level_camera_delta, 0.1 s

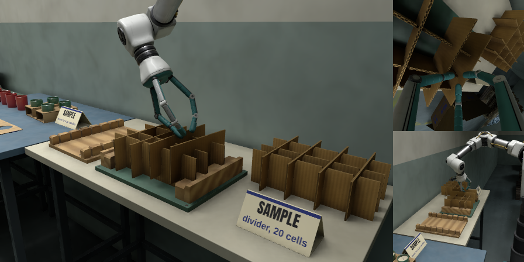R -27 245 768, 46 80 -38, 62 -59 -51, 23, tips 0 -17 199, 16 9 199, -16 9 200. Camera 380, 0 30 95, 100 -1 0

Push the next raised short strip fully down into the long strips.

R501523499500500500501t500498500i500499500m500500500
